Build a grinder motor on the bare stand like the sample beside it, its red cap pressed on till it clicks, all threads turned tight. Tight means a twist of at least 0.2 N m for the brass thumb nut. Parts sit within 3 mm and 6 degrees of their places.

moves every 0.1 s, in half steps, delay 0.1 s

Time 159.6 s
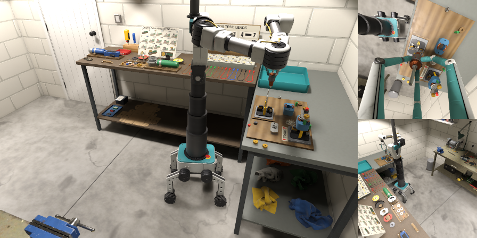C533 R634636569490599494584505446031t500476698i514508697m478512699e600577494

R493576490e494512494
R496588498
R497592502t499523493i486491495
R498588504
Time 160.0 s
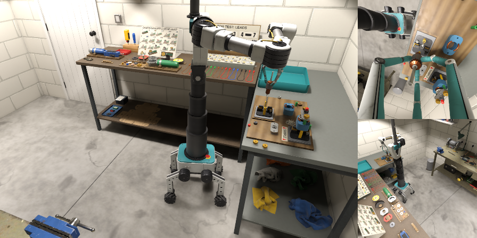C533 R633650568485599492584509446031t500476698i515509697m478512699e599581494

R498580504
R498564504
R498542501t499522493i487491495
hold
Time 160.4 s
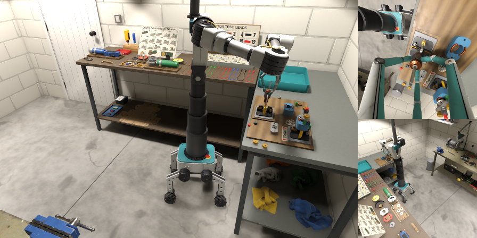C533 R633663568485599492584509446031t500476698i515509697m478512699e598588494

hold
R498496504t499522493i488492496m528475486
Rt499522493m528475485
Rt499522493i489492496
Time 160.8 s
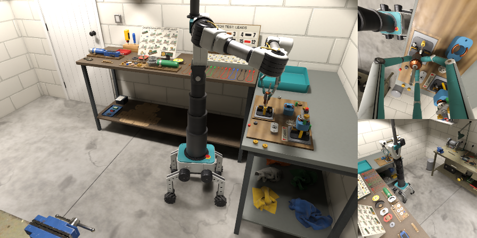C533 R633664568485599492584509446031t500476698i515509697m478512699e598588494

Rt499523493
Rt499522493m527475486
R497494502t499522493i489493496
Rt499522493
Rt499522493
Rt499522493i490493496
Rt499522493m527474485
Rt499522493
Rt499522493
Rt499522493m526474486
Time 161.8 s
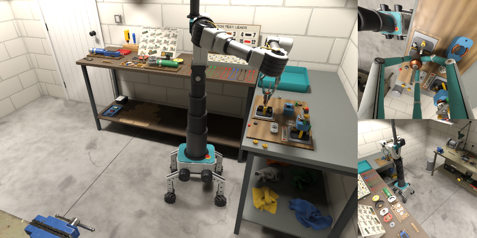C533 R633664568485599492584509446031t500476698i516508697m478511698e598588494

R498494504497500495500t499522493i490494497
R498496504496500491500t499522493
Rt499522493
Rt499522493
Rt499522493i490493496m527474485
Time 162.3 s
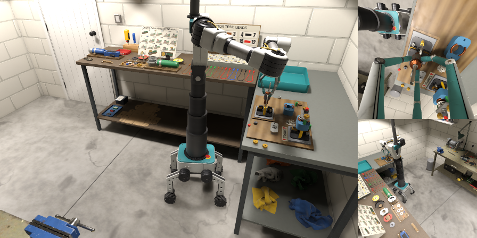C533 R633664568489599491584504446031t500476698i516509698m478511698e598588494

Rt499522493
Rt499522493
Rt499522494m526474486
R498496504499500498500t499522493
R498500504t499522493
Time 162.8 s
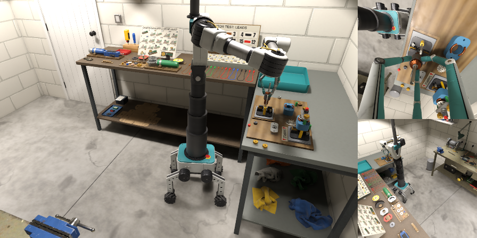C533 R633664568489599491584504446031t500476698i516508698m478511698e598588494

R496506505499500496500t499523492m527474485
R498508504t499523493
R498510504t499523493
R498508504t499522493m526474486
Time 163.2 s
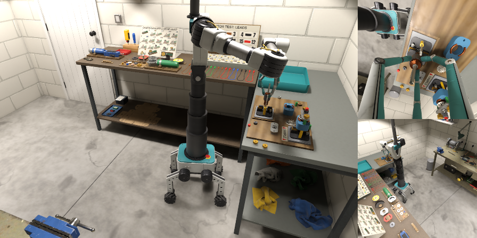C533 R633666568491599491584503446031t500476698i516508698m478511698e598589494

R498508504t499522493
R499508503t499522493m527474486
R499510503t499523493
R498510504t499523493
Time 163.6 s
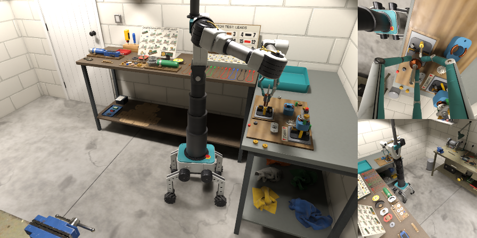C533 R633668568491599491584503446031t500476698i516508698m478511698e597591494

R497510502t499522493
R497508502t499522493m526474486
R498508501t499522493i490494497
R499508503t499523493m527474486
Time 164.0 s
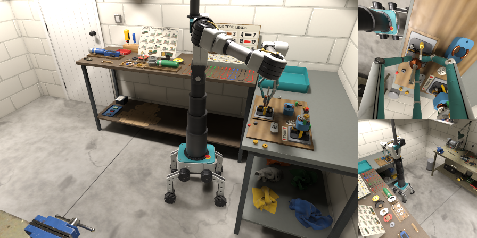C533 R633671568491599491584503446031t500476698i516508698m478511698e597592494

R499510503t499523493
R498510504t499523493
R497508502t499522493m526474486
R497504502t499522493
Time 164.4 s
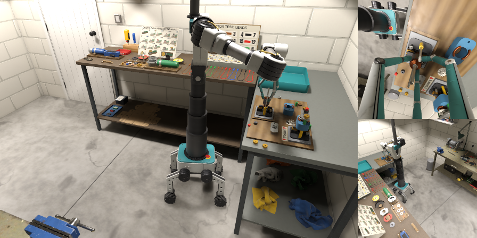C533 R634673568491599491584503446031t500476698i516509698m478511698e597593495

Rt499523493
Rt499523493i491493497m527474486
Rt499522493
Rt499522493m526474486
Rt499521493i491494497m527478487
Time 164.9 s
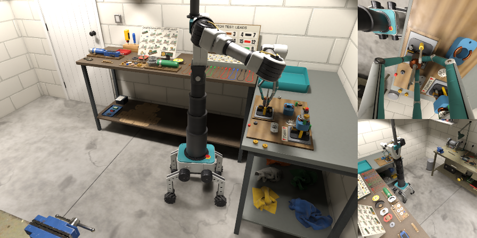C533 R633674568491599491584503446031t500476698i516508698m478511698e597594495

R498498504t499510497i496497499m512488495
Rt500499500i500500501m500499500
Ri501500500m499500500
Rt500499500i502501500m499500500
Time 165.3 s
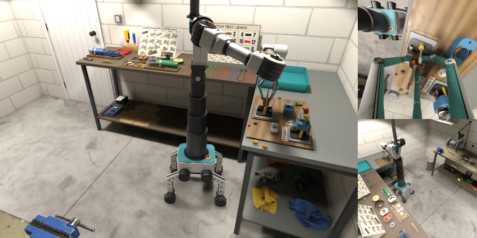C533 R633674568491599491584502446034t500474698i517509699m477512699e597594495

Rt500498500m499500500
R498498501t500497500i503502500m498501500
Rt500490500i512507500m492505500
Rt500485501i517510501m485509500
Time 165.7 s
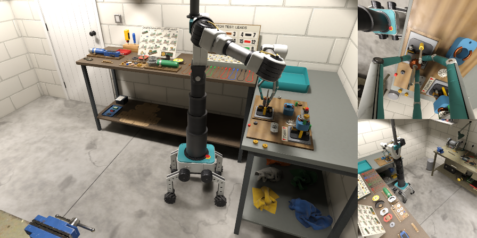C533 R633674568491599491584503446044t500469698i522512698m473514699e597594495

Rt500482501i519512501m483510500
Rt500482501i518511501m485510501
Rt500483500i516510500m487508500
Rt500490500m492505500
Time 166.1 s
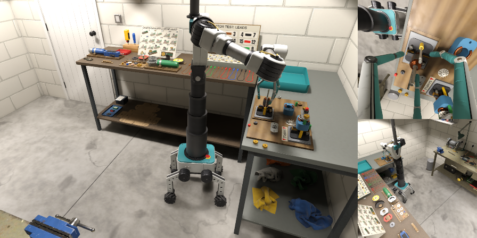C533 R633674568491599491584503446094t500446699i545526700m454527700e597594495

hold
hold
R498488504
R498470504e501478494
R499440503
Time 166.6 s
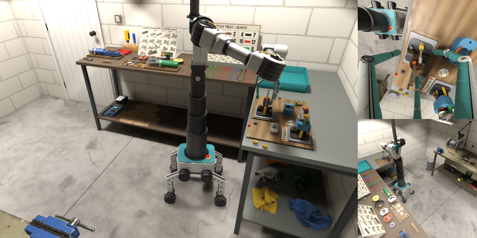C533 R633673568491599491584503446103t500441699i550529699m450529699e597593495

R498412501
R504392502
R508386502
R536404500502496499500
